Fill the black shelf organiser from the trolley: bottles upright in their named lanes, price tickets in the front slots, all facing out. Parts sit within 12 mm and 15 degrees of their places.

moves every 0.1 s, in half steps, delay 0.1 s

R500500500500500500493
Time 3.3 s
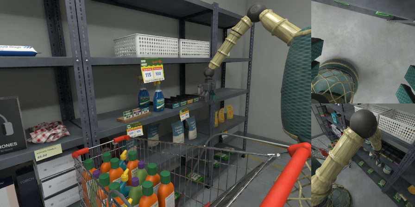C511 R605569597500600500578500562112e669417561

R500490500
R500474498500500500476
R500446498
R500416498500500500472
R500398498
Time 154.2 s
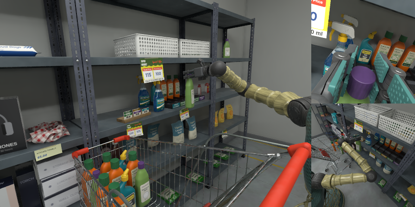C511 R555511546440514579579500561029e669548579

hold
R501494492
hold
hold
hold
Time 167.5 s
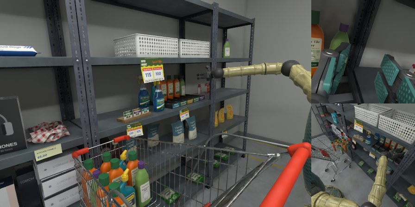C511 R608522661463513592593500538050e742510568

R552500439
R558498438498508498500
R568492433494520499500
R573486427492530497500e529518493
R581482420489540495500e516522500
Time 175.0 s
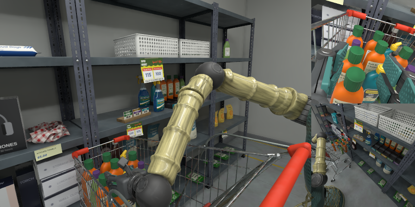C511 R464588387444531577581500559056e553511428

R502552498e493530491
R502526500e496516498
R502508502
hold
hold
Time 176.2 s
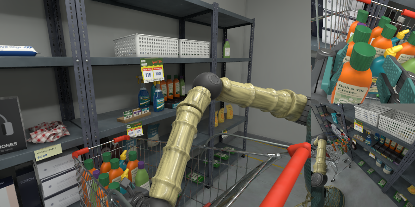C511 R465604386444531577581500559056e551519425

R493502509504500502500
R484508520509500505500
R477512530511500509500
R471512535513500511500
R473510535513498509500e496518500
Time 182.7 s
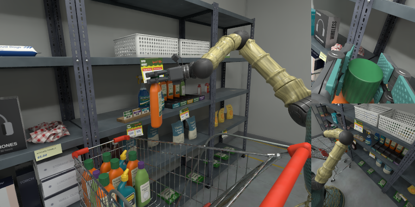C511 R497509459404514525525500597039e630463528

B500500433
R504496502 B500500428
B500500425
B500500423
B500500422
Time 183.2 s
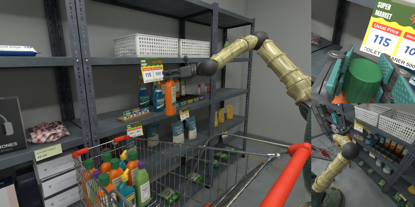C511 R521509508414514549549500587039e667463541

B500500423
B500500426
B500500430
B500500436
B500500443
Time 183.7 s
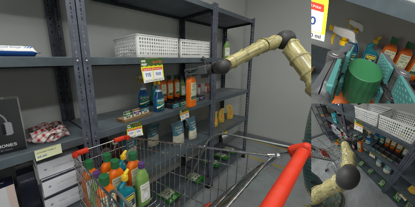C511 R561509553431514571572500569039e711463542

B500500451
R498498496 B500500459
B500500469
R496496496 B500500479
B500500490
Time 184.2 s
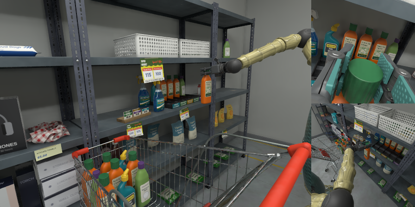C511 R591509574445514582583500555039e736463537

R496498496
hold
hold
hold
hold
R493496513
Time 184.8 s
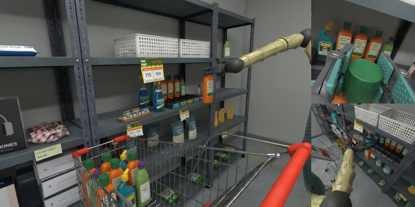C511 R594509576447514584584500554039e738463536

R485496530
R463498550502494502500
R442498566504486504500
R427502577507480505500
R419502580509476505500
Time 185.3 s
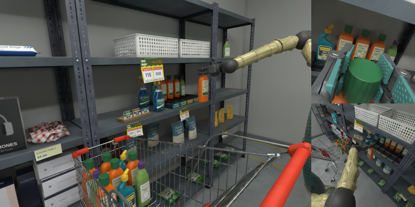C511 R586508586443512581582500557039e733466540

R417502580509476505500
R417500578506480503500
R417498578e432532525
R419496576502496502500e419522514
R430496563e424518507
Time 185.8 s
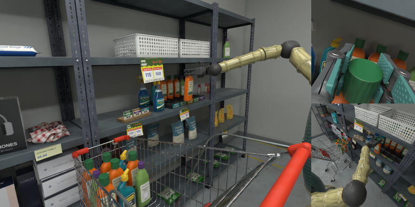C511 R563510609430506571571500570039e719478550

R443494554e434518504
R450494549e440516502
R452494545e442516502
R450494545e442518502
R450494547e438520498
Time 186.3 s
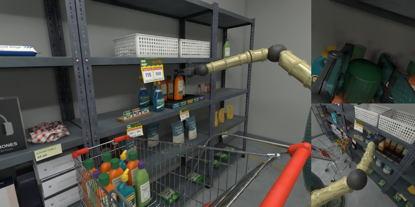C511 R548510625429506571571500571039e700483552

R447494549e431524497
R447496549e429528495
R458494540e441522494
R472494525e459516494
R489492509e480508498
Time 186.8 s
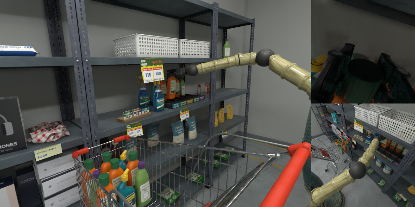C511 R533510639429506570570500571039e682490551

R498494500e494500499
hold
hold
hold
R500494498
R500496498
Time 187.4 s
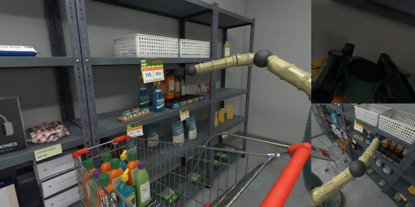C511 R530510641429505571571500571039e679491550

R498502500
R496506502498500498500
R496506502
R496504500498500498500
R496504500498500498500
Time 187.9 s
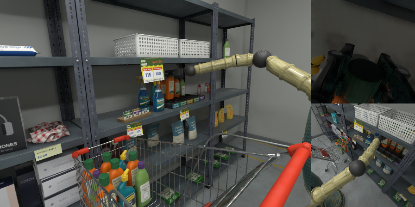C511 R530512642429507571571500571039e678491550

R496504500498500498500
R496506502500500498500
R496506502500500498500
R498506502498500498500
R498506500498500498500
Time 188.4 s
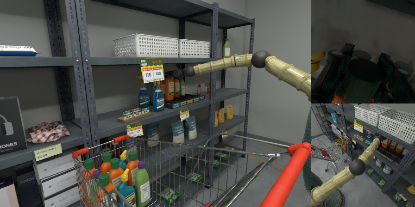C511 R528514643429509570571500571039e676492549

R496504500498500496500
R496504500
R496504500498500498500
R498506502498500498500
R498506502
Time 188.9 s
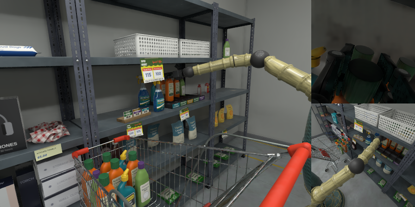C511 R527517644430513570570500571039e673492548

R498506500
R500506498
R502508498
R500508498
R500508498498500498500
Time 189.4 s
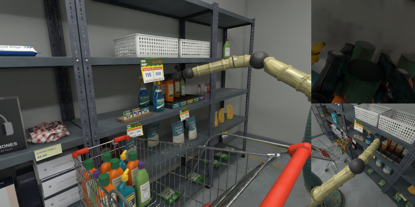C511 R527520645430513570571500571039e673493549

R500506498
R500502496
hold
R502498500500500500500
hold
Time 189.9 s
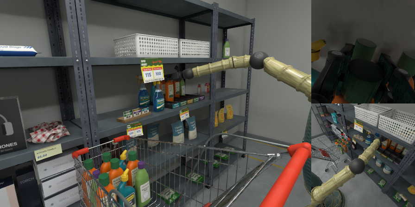C511 R527521645430514570571500571039e672494549

hold
R500498498
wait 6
R500498498500500500518
hold
hold
hold
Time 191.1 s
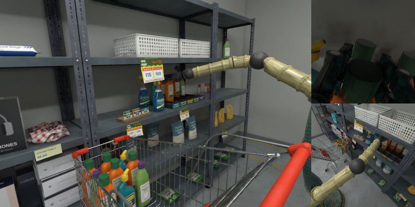C511 R527521645430514570571500571050e672494549

R504500496
R515500487
R533500469
R555498446
R572496431500500498500
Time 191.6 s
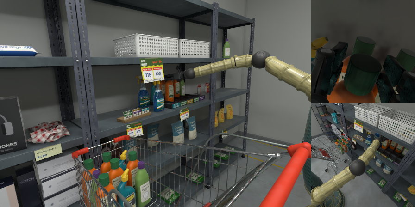C511 R531521641430514570571500571057e678492550

R581498420e601456502
R582498416e602460498
R582498416e598466497
R584500416e596470495
R584500416e594476493
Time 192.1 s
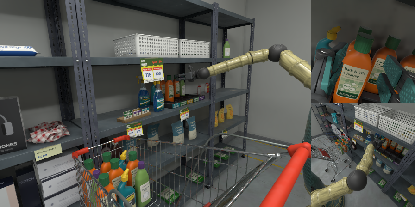C511 R552521620430514570571499571057e706482552

R584496416498504498500e583472484
R584492416496516496500e561454466
R582486416493528495500e535438450
R582482416491538493500e518428438
R584482417491540493500
